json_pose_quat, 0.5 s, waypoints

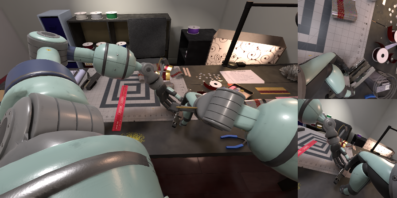R 370 254 130, -4 23 -97, 76 64 12, 46, tips 15 16 124, 21 77 126, 4 78 125, -12 78 122. L 463 337 62, 33 -89 -31, -16 -37 92, 43, tips 14 -13 124, 21 -71 126, 4 -72 125, -12 -72 122. Camera 96 68 491, 43 60 -67, 81 -59 -1
{"right": {"position": [0.370, 0.254, 0.130], "rotation": [0.068, -0.411, -0.904, -0.096], "gripper": 0.046, "thumb": [0.015, 0.016, 0.124], "index": [0.021, 0.077, 0.126], "middle": [0.004, 0.078, 0.125], "ring": [-0.012, 0.078, 0.122]}, "left": {"position": [0.463, 0.337, 0.062], "rotation": [0.560, 0.807, 0.029, 0.183], "gripper": 0.043, "thumb": [0.014, -0.013, 0.124], "index": [0.021, -0.071, 0.126], "middle": [0.004, -0.072, 0.125], "ring": [-0.012, -0.072, 0.122]}}

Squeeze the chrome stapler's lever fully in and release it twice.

{"right": {"position": [0.369, 0.257, 0.115], "middle": [0.004, 0.077, 0.125]}, "left": {"position": [0.463, 0.338, 0.049], "rotation": [0.560, 0.807, 0.030, 0.183], "gripper": 0.028, "thumb": [0.017, -0.047, 0.116], "index": [0.020, -0.052, 0.120], "middle": [0.004, -0.064, 0.123], "ring": [-0.012, -0.067, 0.120]}}
